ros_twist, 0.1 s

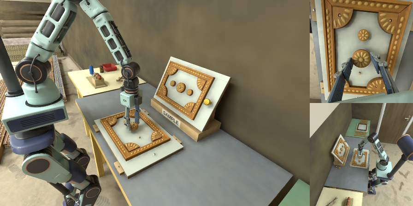R 372 -218 47, 0 0 -100, 93 36 0, 57. Base. Camera 69 -837 558, 50 71 -49, 83 -56 4

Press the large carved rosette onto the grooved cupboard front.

twist: {linear: {x: 0.000, y: 0.000, z: -0.031}, angular: {x: 0.00, y: 0.00, z: 0.00}}
gripper: {position: 0.047}
cmd_vel: {linear: {x: 0.000, y: 0.000}, angular: {z: 0.00}}
